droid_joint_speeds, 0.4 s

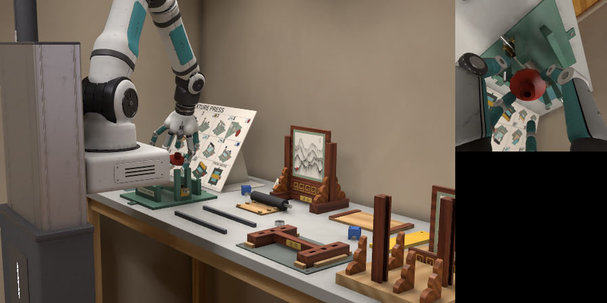R joints -35 22 118 31 33 -84, 432 350 147, -2 33 -94, -6 94 33, 133, tips 0 -59 146, 33 -9 149, 48 66 147, -48 66 147, -33 -9 149. Torso joints 693. Base. Camera -514 -1349 494, 55 82 -17, 83 -56 0

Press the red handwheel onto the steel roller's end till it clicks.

[-0.01, 0.11, 0.00, 0.09, -0.09, -0.10, 0.16, 0.000, 0.000, 0.000, 0.000, 0.000, 0.000, 0.000, 0.000, 0.000, 0.000, 0.000, 0.000, 0.000, 0.000, 0.000, 0.000, 0.000, 0.000, 0.000]
